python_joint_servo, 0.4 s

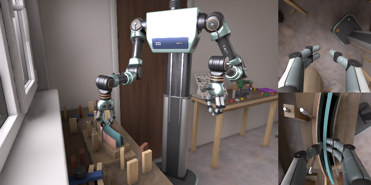R joints 18 -6 75 -10 -97 -145, 503 -216 924, -6 -9 -99, -83 56 0, 2, tips 0 -9 145, 12 11 147, -12 10 147. L joints -19 27 131 27 -108 60, 305 299 1017, 0 0 -100, -75 -66 1, 23, tips 0 21 145, 12 -19 146, -12 -19 146. Torso joints 911. Base. Camera 1187 357 1320, -85 -46 -25, -47 88 -1
right.servo_j([0.318, -0.098, 1.316, -0.182, -1.695, -2.527])
right.gripper.move(0.002)
right.move_thumb(0.000, -0.009, 0.145)
right.move_index(0.012, 0.011, 0.147)
right.move_middle(-0.012, 0.010, 0.147)
left.servo_j([-0.326, 0.468, 2.283, 0.471, -1.886, 1.040])
left.gripper.move(0.023)
left.move_thumb(0.000, 0.021, 0.145)
left.move_index(0.012, -0.019, 0.146)
left.move_middle(-0.012, -0.019, 0.146)
torso.move(0.911)
base.move(0.000, 0.000, 0.000)

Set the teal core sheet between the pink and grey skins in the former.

right.servo_j([0.307, -0.087, 1.315, -0.157, -1.675, -2.519])
right.gripper.move(0.000)
right.move_thumb(0.000, 0.008, 0.136)
right.move_index(0.012, -0.007, 0.138)
right.move_middle(-0.012, -0.008, 0.139)
left.gripper.move(0.024)
left.move_thumb(0.000, 0.022, 0.145)
